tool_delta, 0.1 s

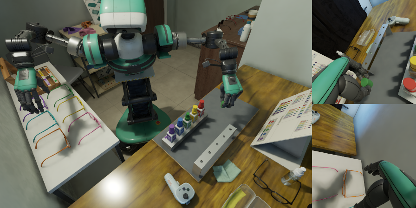R -494 429 481, 0 100 0, 21 0 -98, 96, tips 15 -12 123, 21 106 124, 4 106 125, -13 107 122, -28 104 102. L 294 540 536, 0 100 0, -12 0 99, 15, tips 15 -31 124, 23 -61 125, 6 -62 125, -10 -41 58, -21 -40 53. Base. Camera 706, -4 70 71, 100 5 0

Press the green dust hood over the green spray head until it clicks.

R500500500t500500500 L571493488500501509485t501486496i499507498m500507497r500499499l500500499 B500500500
